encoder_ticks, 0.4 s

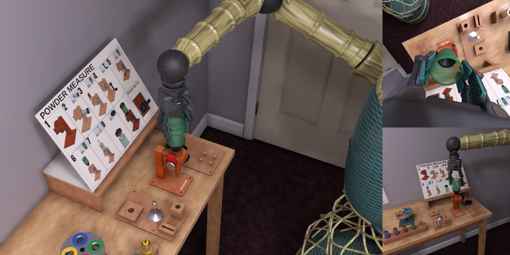R joints 114 12 82 84 114 90 -59, 729 152 258, 0 0 -100, 76 64 0, 57. Torso joints 549. Base. Camera 414 1183 1320, 18 -69 -70, -97 -25 0
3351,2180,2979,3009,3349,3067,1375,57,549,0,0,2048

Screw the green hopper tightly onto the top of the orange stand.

3368,2177,2961,3009,3362,3054,1524,54,549,0,0,2048
